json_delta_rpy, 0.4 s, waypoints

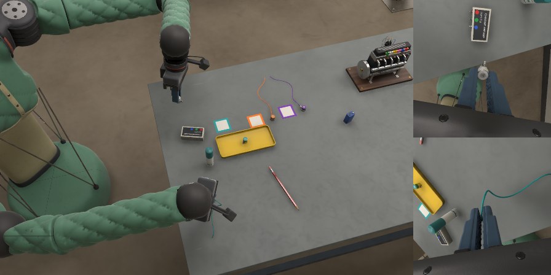R 963 169 118, -10 44 -89, 33 -83 -45, 5. L 688 356 201, 2 -16 -99, 40 -91 15, 14. Camera 1230 -155 1108, -34 41 -84, 80 60 -3

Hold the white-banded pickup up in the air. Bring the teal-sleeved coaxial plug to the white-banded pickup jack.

{"right": {"position": {"x": 30.2, "y": -21.7, "z": 56.9}, "rotation": {"roll": 22.9, "pitch": 4.2, "yaw": 1.1}, "grip": 0.00}, "left": {"position": {"x": 106.9, "y": -60.3, "z": 14.6}, "rotation": {"roll": -4.2, "pitch": -7.6, "yaw": -23.5}, "grip": 0.00}}
